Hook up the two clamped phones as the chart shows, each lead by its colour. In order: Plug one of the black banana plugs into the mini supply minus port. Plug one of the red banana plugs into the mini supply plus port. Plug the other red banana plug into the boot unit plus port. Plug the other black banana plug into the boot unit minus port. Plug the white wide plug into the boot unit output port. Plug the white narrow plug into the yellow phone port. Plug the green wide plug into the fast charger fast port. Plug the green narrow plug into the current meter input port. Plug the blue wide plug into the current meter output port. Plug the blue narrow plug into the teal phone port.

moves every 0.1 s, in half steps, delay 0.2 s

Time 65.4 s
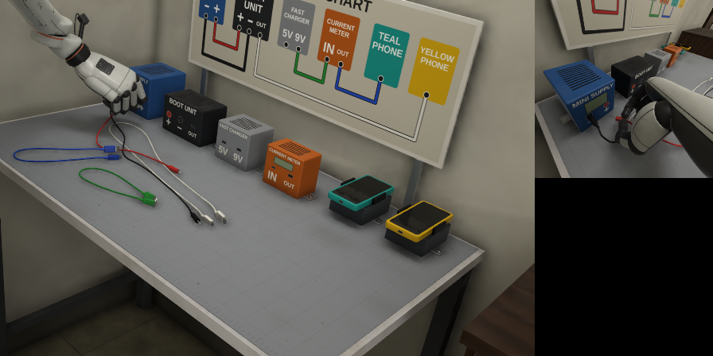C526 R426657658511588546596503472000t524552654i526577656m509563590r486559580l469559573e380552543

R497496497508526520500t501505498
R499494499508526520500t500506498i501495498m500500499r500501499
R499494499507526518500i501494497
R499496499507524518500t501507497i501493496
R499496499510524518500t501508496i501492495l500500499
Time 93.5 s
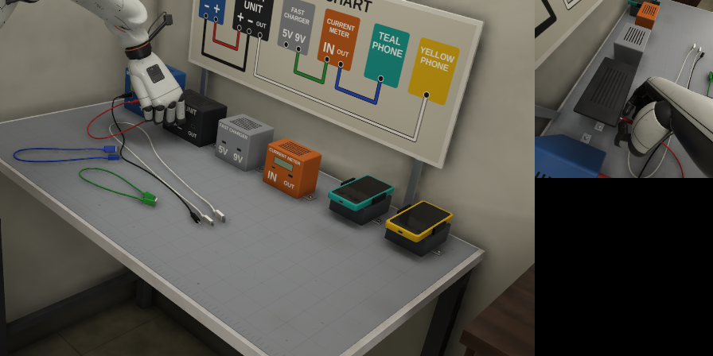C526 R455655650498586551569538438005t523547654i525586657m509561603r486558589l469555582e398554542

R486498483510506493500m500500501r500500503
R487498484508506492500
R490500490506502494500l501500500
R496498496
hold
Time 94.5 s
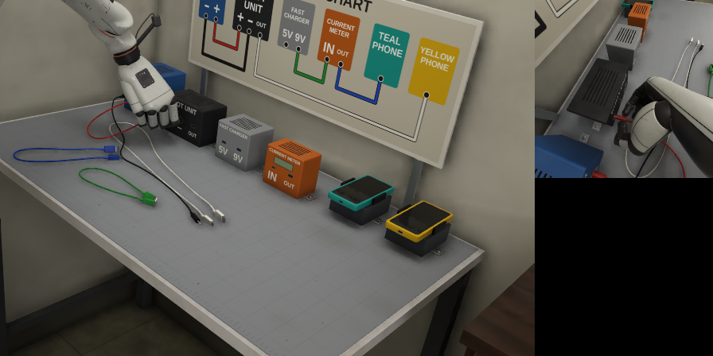C526 R452656647506582557569538438000t524551655i526581657m509562605r486557594l470555585e395548538

Rt500503500i500495500
Rt500498500i500499500
Rt501505497i501494496m500500498r500500498l500500498
Rt502512493i503488492m500500495r500500496l501500496
Rt501511494i502489493r500500496
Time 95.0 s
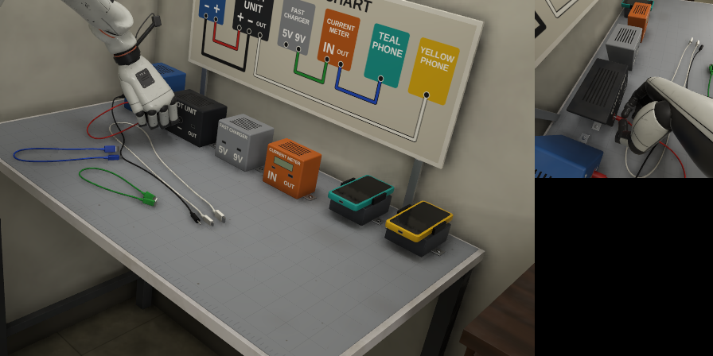C526 R452656647506582557569538438000t524552655i526578657m509562605r486557593l470555585e395548538

Rt501513494i501488493m500500495r500500496l501501496
Ri501487493m500500496r500500496l501501496
Rt502514493i503487493m500500496r500501496
Rt502511495i502490495m500500496r500501496l500501497
Rt501508496i501492496m500500496r500501496l500501497
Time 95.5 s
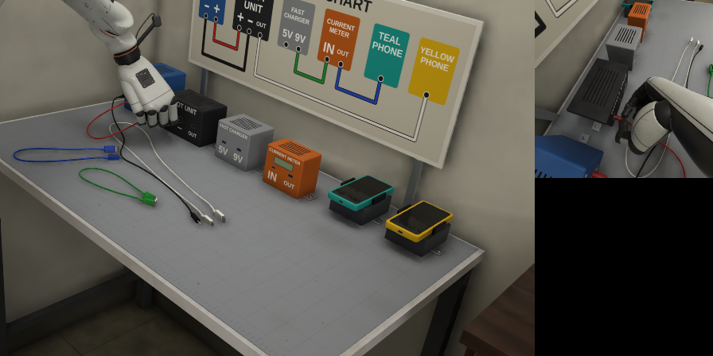C526 R452656647506582557569538438000t524553655i526578657m509562597r486557586l470556578e395548538

R500496500t501510495i501490495m500500496r499501496l500501497
R503498503t501508496i502492496m500501496l500501497
R506498506t501509495i502491495r499502498l500501498
R508496508t502511495i502489494m500502498r500502498l500501499
R510496510t503512494i502487493l500501499
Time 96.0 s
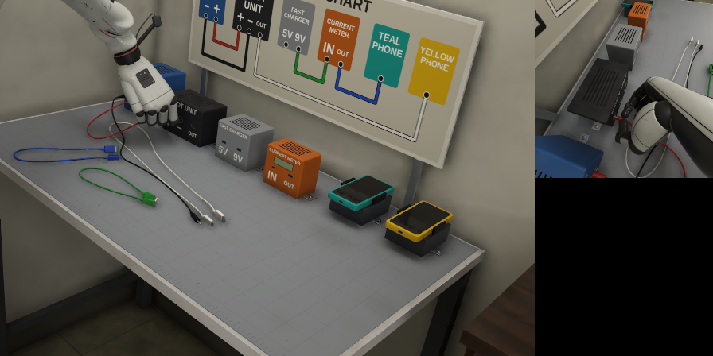C526 R453656647506582557569538438000t523553654i526578657m509563590r486559581l469558573e395549539

R510496510t504514493i503486492r500502499
R508494511t504515492i503484491
R510494513t505517492i504483490
R510494513
hold
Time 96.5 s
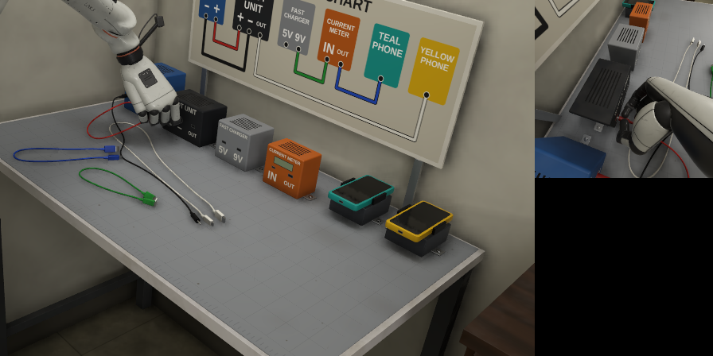C526 R454656649506582557568538438000t522554654i526578657m509564589r486561579l469560572e396551540

Rt506516492
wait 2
Rt503508496i502491495
Rt500501500i500499500
Rt500499500i500501500
Rt500498500i500501500
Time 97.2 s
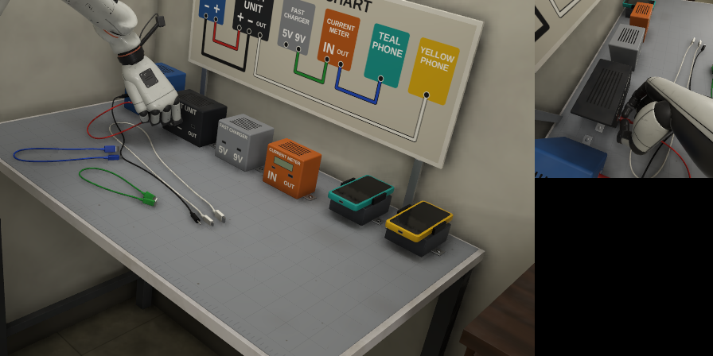C526 R454656649506582557569538438000t521554654i526578657m509564589r486561579l469560572e396551540

Rt500497500i500502500
Rt500497500i499503500
Rt501496500i499506500m500498506r500497504l501498504
R501498499t502497501i499506500m500499508r500498504l500498504
Ri499505500m500500508r500497509l501497508
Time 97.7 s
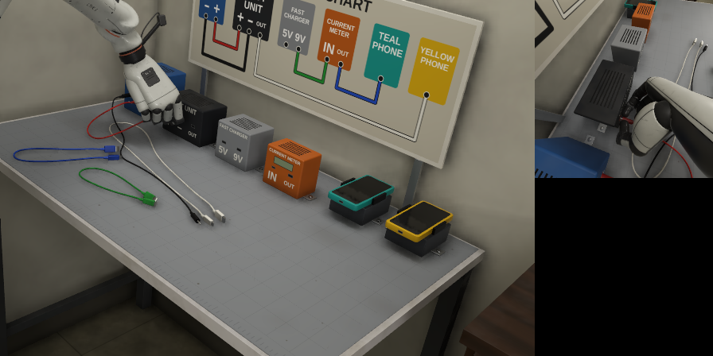C526 R455655650506582557569538438001t522550654i525583657m509563591r486560581l469559573e396551540

Rt502499500m500500503r500499506l501499505
R499498496t501500500m500500503l501500504
R493498490m499500503r500500503l501500502
R489496483t501501500m499499507r500499505l501499504
R486496480t501504499i501497499m500499504r500499503l501499502
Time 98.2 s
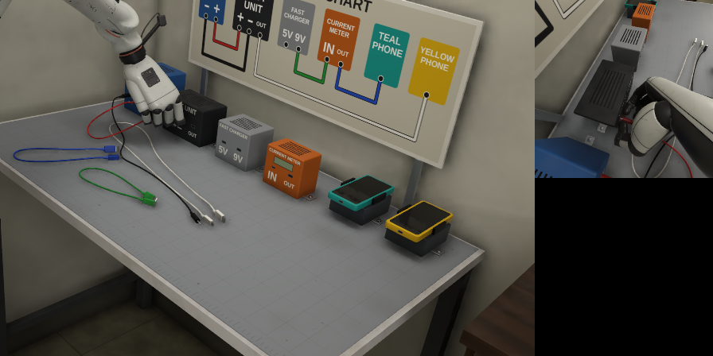C526 R455656650506582557569538438005t524548655i525588657m509563600r486558590l470556581e396551540

R484496479t501500500i500498500m500500504r500500502l500500502
R483498477t500501499i500497499m500500501
R487496482t500504498i500495498m500500497r500501497l500501497
R490496487t499499500i500499500m500500501r500500501l501500500
R494498492t500497501
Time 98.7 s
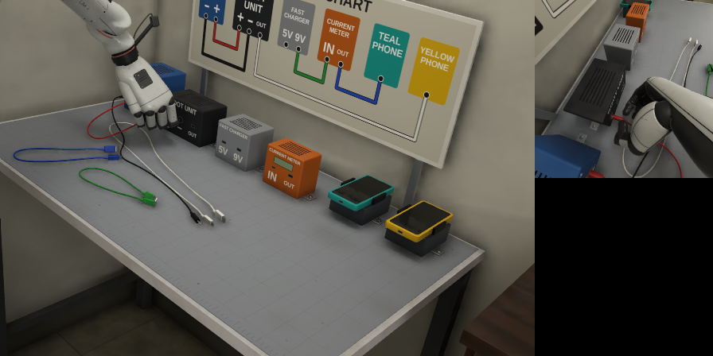C526 R451655645506582557569538439001t525551653i525585656m509561603r486558592l470556583e394546536

hold
Rl500500501
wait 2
Rt500505500i501495500
hold
Ri501495500
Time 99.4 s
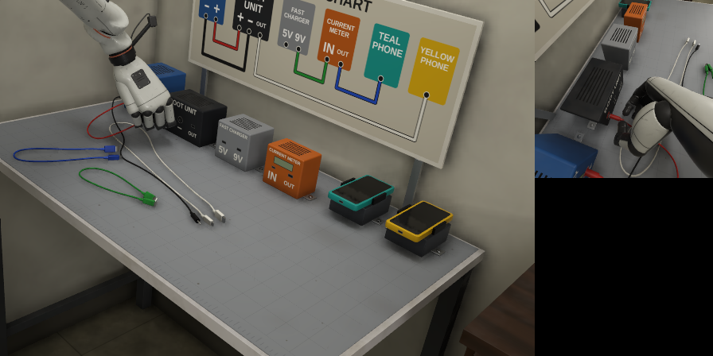C526 R450655644506582557569538438002t525549654i525585657m509561605r486557594l470556585e394546536

Rt500503500i500495500
Ri500495500
Rt500503500i500495500
Rt500503500i501496500
Rt500499500i500499499
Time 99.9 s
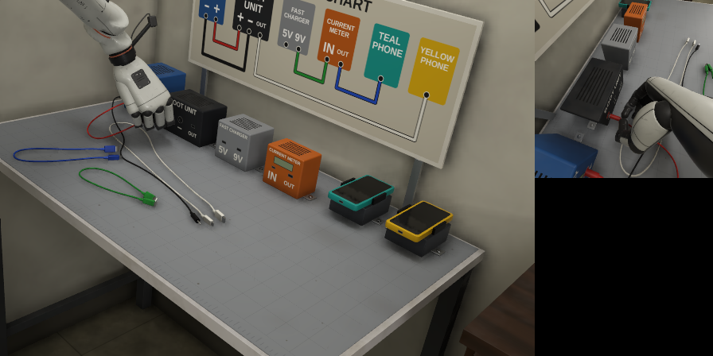C526 R450655644506582557569538438000t525555654i526577657m509561605r486557594l470556585e394546536

Rt500505497i501493496m500501498r500500498l500500498
Rt501512493i502487492m500499495r500500496l501500496
Rt503517491i504484490m500500495r500500496
R499498499t503518490m500500495r500500496l501501496
Rt503515493i503487493m500500495r500500496l501501496
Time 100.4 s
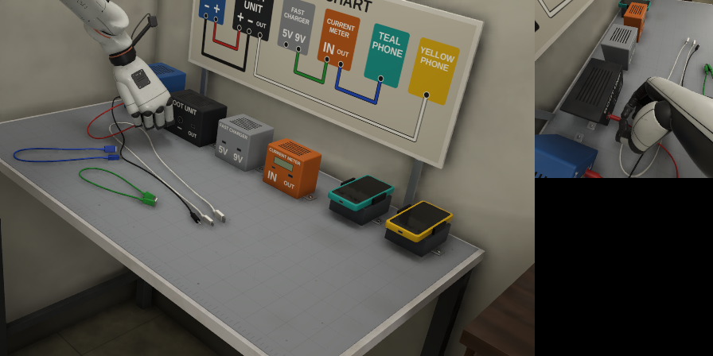C526 R450655644506582557569538438000t524557653i527572654m509561601r486557591l470556581e394546536

Rm500500496r500500496
Rt502513494i502489494m500500496r500501496l500501497
Rt502510495i502491496m500500496r500501496l500501497
R500498500t501507497i500494497m500501497r499501497l500501498
R503498503t501505498i498497499m500501500r499502499
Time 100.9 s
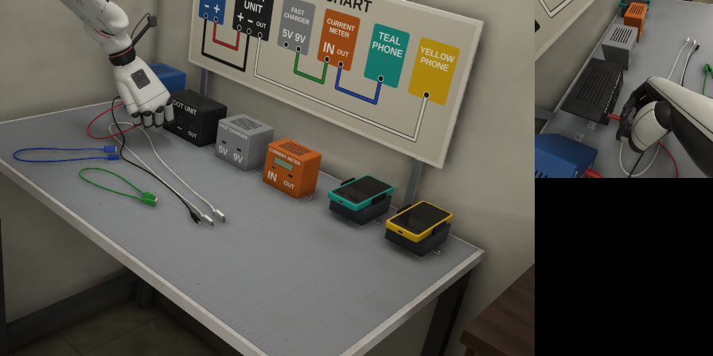C526 R450655644506582557569538438000t524558654i530572655m509562594r486558584l470558576e394546536

R504498504t501502499i499498500m500501502r499501501l500500501
R506498506t501503499m500500503r500500502l500499502
R506500508t501504498i500497499
R506500508t501505498
R504500507m500500501l501500501
